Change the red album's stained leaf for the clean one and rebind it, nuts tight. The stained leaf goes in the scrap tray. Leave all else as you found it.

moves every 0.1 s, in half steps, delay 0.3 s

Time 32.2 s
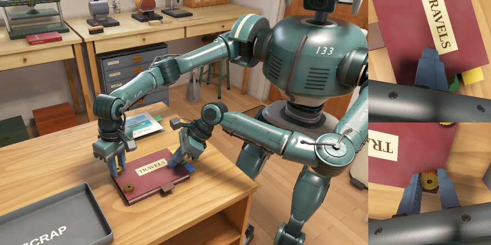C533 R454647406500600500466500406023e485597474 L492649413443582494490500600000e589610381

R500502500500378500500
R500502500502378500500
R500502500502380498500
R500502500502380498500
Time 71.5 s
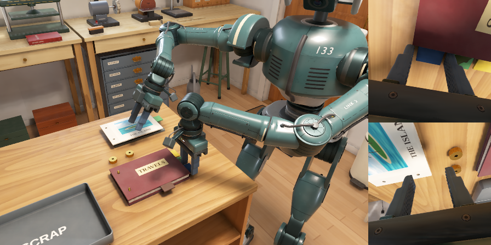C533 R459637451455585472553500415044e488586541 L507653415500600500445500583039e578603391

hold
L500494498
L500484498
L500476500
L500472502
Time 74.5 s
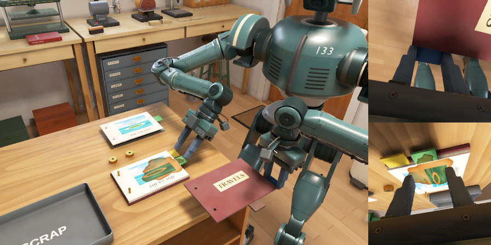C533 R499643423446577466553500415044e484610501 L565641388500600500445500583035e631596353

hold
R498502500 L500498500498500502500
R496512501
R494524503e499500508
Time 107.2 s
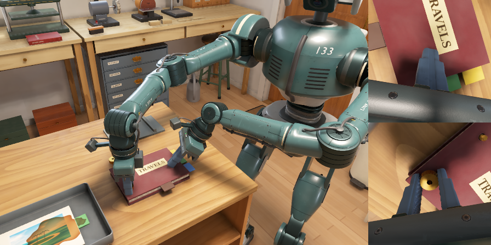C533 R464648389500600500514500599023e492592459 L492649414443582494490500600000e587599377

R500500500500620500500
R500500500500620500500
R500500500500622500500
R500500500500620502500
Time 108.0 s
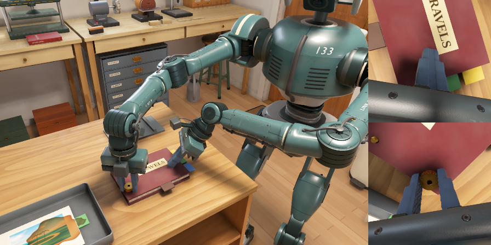C533 R464648389500600500595500468023e493593459 L492649414443582494490500600000e587599377

R500500500500620500500
R500500500500620500500
R500500500500622500500
R500500500500622500500
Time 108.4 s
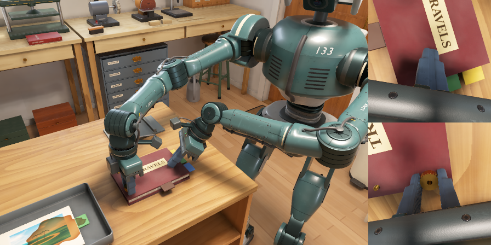C533 R464648389500600500535500406023e493594459 L492649414443582494490500600000e587599377

R500500500500622500500
R500500500500622500500
R500500500500620500500
R500500500500620500500
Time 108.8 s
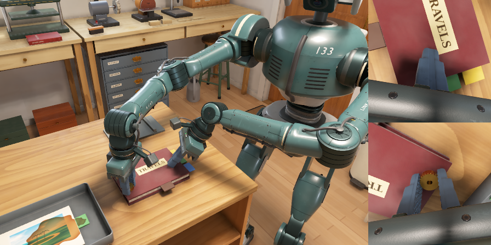C533 R464648390500600500449500414023e493595459 L492649414443582494490500600000e587599377

R500500500500614502500
R500500500500574502500
hold
R500500498500504500500
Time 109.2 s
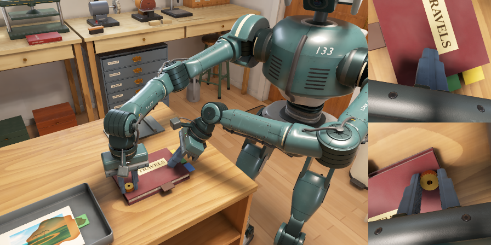C533 R464648390500600500401500483023e494596458 L492649414443582494490500600000e587599377

hold
hold
R500500500500452500510
R500500500500402500500
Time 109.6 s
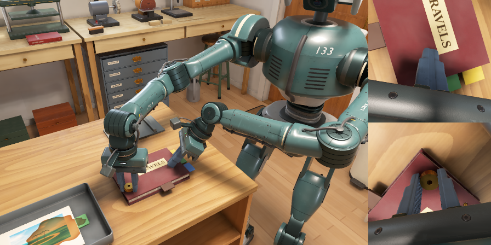C533 R464648390500600500400500505023e494596458 L492649414443582494490500600000e587599377

R500500500500380500500
R498500500500380498500
R498500500500378498500
R498502500500378500500
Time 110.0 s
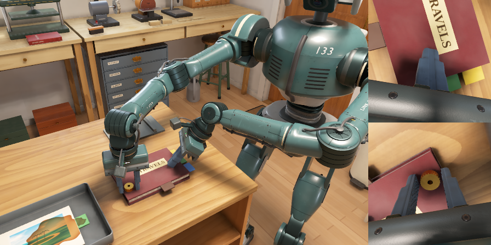C533 R465648390500600500412500452033e493596459 L492649414443582494490500600000e587599377

R498502500500378500500e500500500
R500500500500380500500
R500502500500380500500
R498500500500380500500
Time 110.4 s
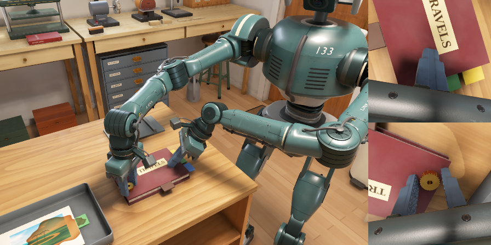C533 R464648390500600500482500402033e493595459 L492649414443582494490500600000e587599377

R498500498502378500500
R500500498502378500500
R502502498500380498500
R498502500500380498500
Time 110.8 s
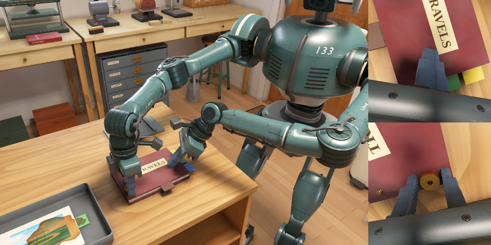C533 R464648390500600500565500424033e493594459 L492649414443582494490500600000e587599377

R498500500500378500500
R500500500500378500500
R500500500500378500500
R500502500502380498500
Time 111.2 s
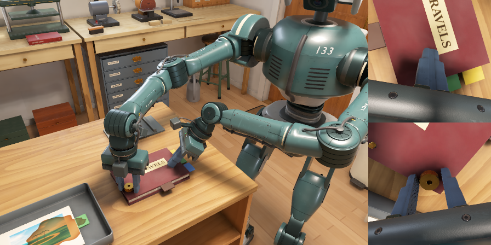C533 R464648389500600500600500501033e493593459 L492649414443582494490500600000e587599377

R500502500502380498500
R500502500500380500500
R498500500500378500500
R500500498500378498500
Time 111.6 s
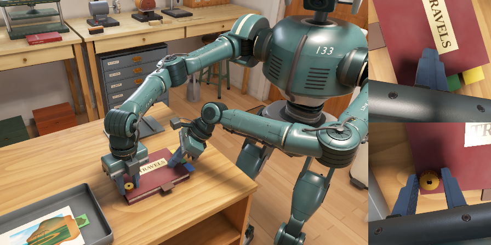C533 R464648390500600500562500578033e493592459 L492649414443582494490500600000e587599377

R500500498502378498500
R500500500500378500500
R500500500500380500500
R498502500500396500480
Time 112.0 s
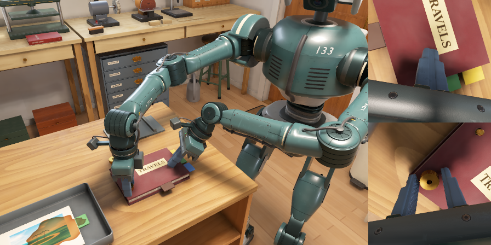C533 R464648389500600500469500595033e492591459 L492649414443582494490500600000e587599377

R498502500500476500500
R500502500500564500500e502510498
R500502500500612500500
R500502500500622500500
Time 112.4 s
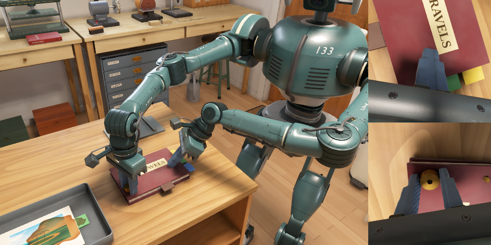C533 R464648389500600499427500569024e492590460 L492649414443582494490500600000e587599377

R500502500500622500500
R500502500500622500500
R500502500500622500500
R500502500500622500500
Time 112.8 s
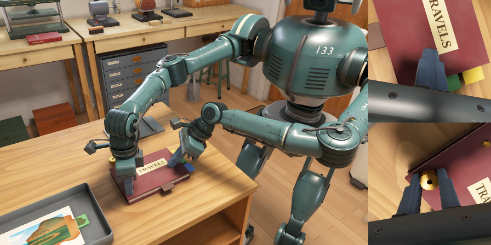C533 R464648389500600500514500599024e492592459 L492649414443582494490500600000e587599377

R500502500500620502500
R500502500500620502500
R500502500500622502500
R500502500500622500500
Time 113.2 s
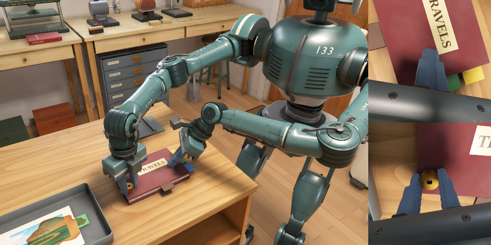C533 R464648389500600500579500561024e493592459 L492649414443582494490500600000e587599377

R500502500498622502500
R500502500500620502500
R500500500500620500500
R500500500500622500500
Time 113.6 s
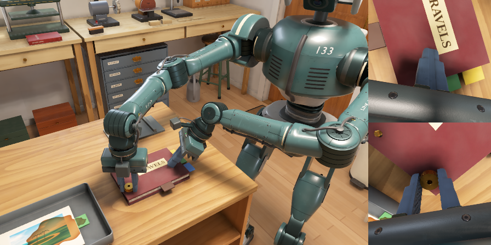C533 R464648389500600500597500477024e493593459 L492649414443582494490500600000e587599377

R500500500500620500500
R500500500500620502500
R500500500500622502500
R500500500500622500500
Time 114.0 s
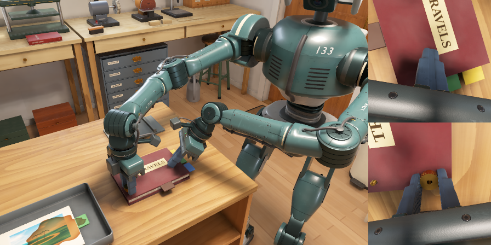C533 R464648389500600500545500411024e493594459 L492649414443582494490500600000e587599377

R500500500500620500500e504512499
R500500500500622500500
R500500500500622500500
R500500498500620502500
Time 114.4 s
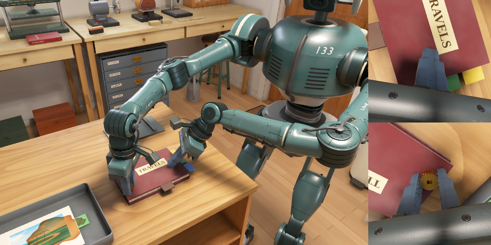C533 R464648390500600500459500409024e493595459 L492649414443582494490500600000e587599377

R500500498500620502500
R500500498498614502500
R500500500498574500500
hold
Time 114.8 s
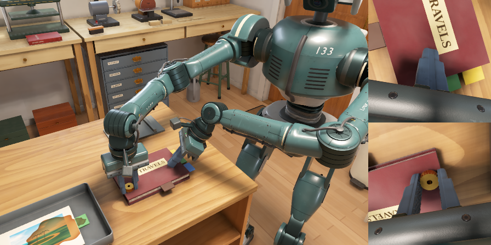C533 R464648390500600500404500473024e494596458 L492649414443582494490500600000e587600377

R500500500500504500500
hold
R500500498500492500510
R500500498500450500500
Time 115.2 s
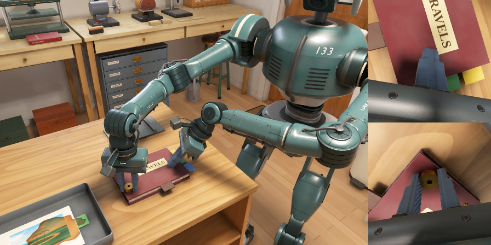C533 R464648390500600500400500505024e494597459 L492649414443582494490500600000e587599377

R500500500500406500500
R498502500500384500500
R498502500502380500500
R498502500502380500500
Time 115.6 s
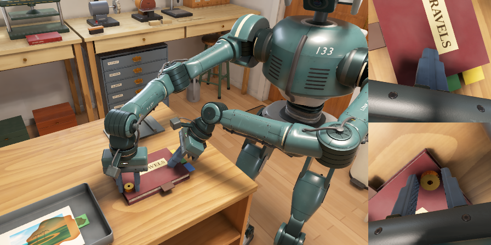C533 R464648389500600500404500471034e494596459 L492649414443582494490500600000e587600377

R500500500500378500500
R500500500500380498500
R500500500500378498500
R498502500500378500500
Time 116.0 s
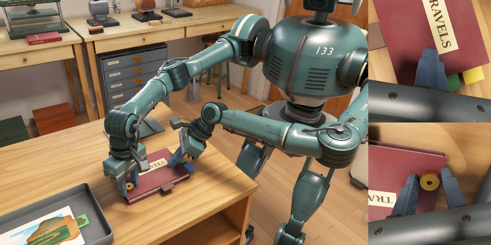C533 R464648389500600500461500408034e493595459 L492649414443582494490500600000e587600377

R498502500500378500500
R500500500500378500500
R500500498502380500500
R498500500502380500500
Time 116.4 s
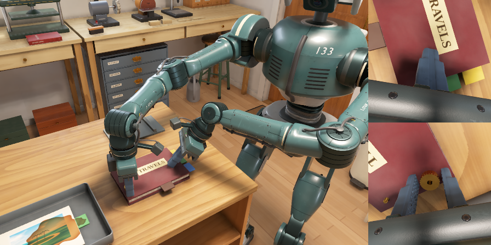C533 R464648390500600500556500417034e493594459 L492649414443582494490500600000e587600377

R500502498500380498500
R498502500500378498500
R498502500500378500500
R500500500500378500500
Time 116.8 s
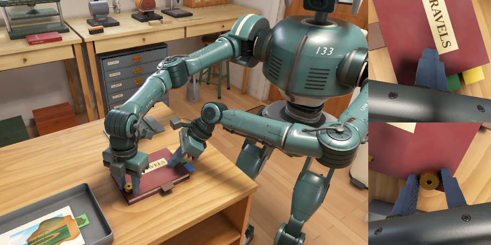C533 R464648389500600500598500479034e493593459 L492649414443582494490500600000e587600377

R500500500500378498500
R500500500502378498500
R500502500502380500500
R500502498500380500500
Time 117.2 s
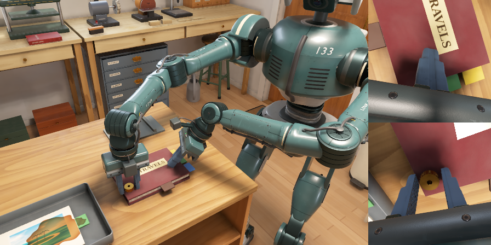C533 R464648390500600500578500563034e492592459 L492649414443582494490500600000e587600377

R498500500500380500500
R500500500500380498500
R500500500500378498500
R498502500502378500500
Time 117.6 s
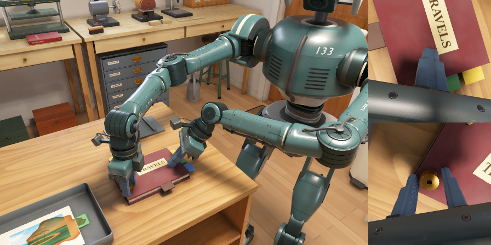C533 R464648390499600500490500600034e492591459 L492649414443582494490500600000e587600377

R498502500502396500479
R500502498500478500500
R500500498500564500500e504508499
R500500500500612500500
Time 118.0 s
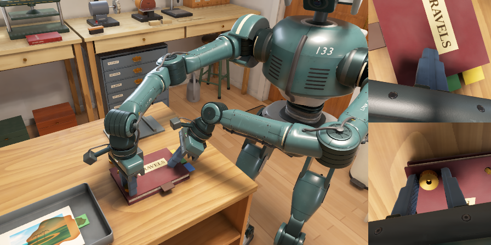C533 R464648390500600500426500568031e492590459 L492649414443582494490500600000e587600377

R500500500500622500500
R500500500500622502500
R500500500500622502500
R500500500500622502500
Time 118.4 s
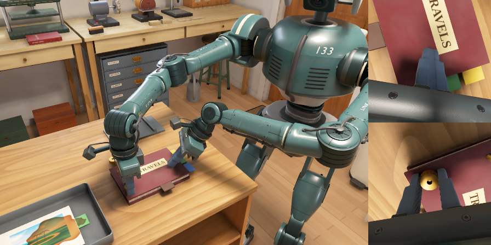C533 R464648389500600500492500600024e492592459 L492649414443582494490500600000e587599377

R500500500500622500500
R500500500500622502500
R500500500500622502500
R500500500498622502500
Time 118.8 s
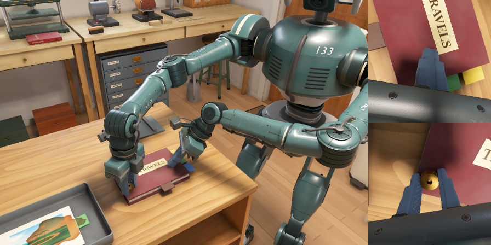C533 R464648389500600500564500577024e493592459 L492649414443582494490500600000e587599377

R500500500498620502500
R500500500498620500500
R500500500500622500500
R500500500500622500500
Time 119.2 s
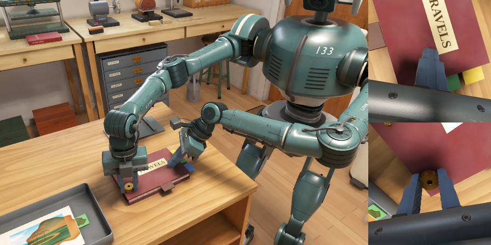C533 R464648389500600500599500489024e493593459 L492649414443582494490500600000e587599377

R500500500500622502500
R500500500500620502500
R500500500500622502500
R500500500500622500500e504512499
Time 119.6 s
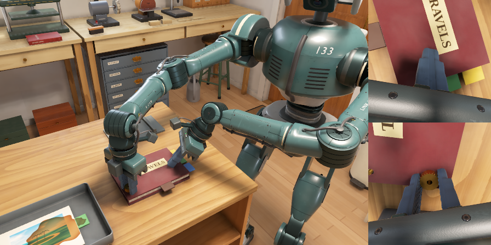C533 R464648389500600500563500423024e493593459 L492649414443582494490500600000e587599377

R500500500500622500500
R500500500500620500500
R500500500500622500500
R500500500500622500500
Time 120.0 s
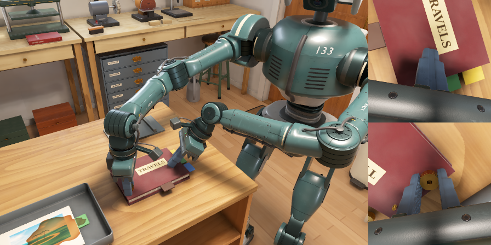C533 R464649390500600500481500402024e493595459 L492649414443582494490500600000e587599377

R500500500500622500500
R500500498500622500500
R500500498500614502500
R500500498500572502500
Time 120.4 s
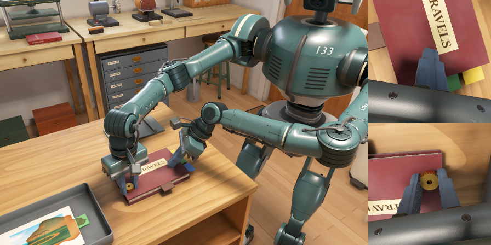C533 R464649390500600500412500453024e494596459 L492649414443582494490500600000e587599377

R500500498500528500500
hold
hold
R500500498500450500510
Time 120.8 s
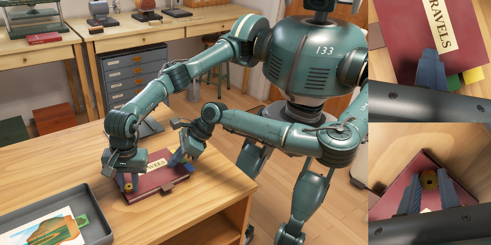C533 R464649390500600500400500505024e494597458 L492649414443582494490500600000e587599377

R500500498500402500500
R500500498500380500500
R500500500500378500500
R500500500500378500500
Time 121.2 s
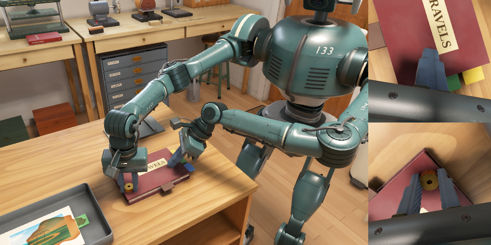C533 R464649390500600500404500472024e494596459 L492649414443582494490500600000e587599377

R498502500502380500500
R498502500502380500500
R500502500502378498500
R498500500500380498500
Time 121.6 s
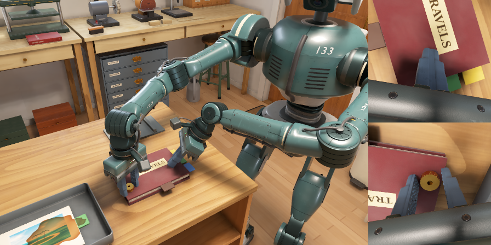C533 R464648389500600500461500408034e493595459 L492649414443582494490500600000e587599377

R500500500500380500500
R498502500500378500500
R500502500500378500500
R500500500500378498500
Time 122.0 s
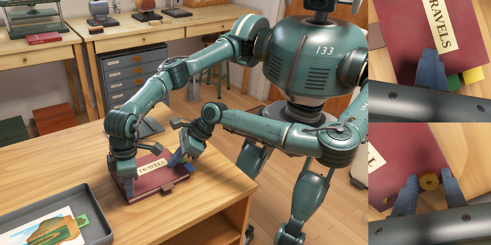C533 R464648389500600500546500411034e493594459 L492649414443582494490500600000e587599377

R498500500502380500500
R498500500502380500500
R500502500500378500500
R500502500500378498500
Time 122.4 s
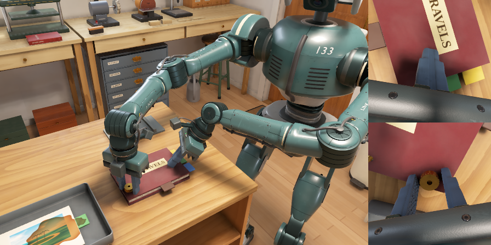C533 R464648390500600500598500479034e493593459 L492649414443582494490500600000e587599377

R500502498500380498500
R500500498502378500500
R500500500500378500500
R500500500500380498500
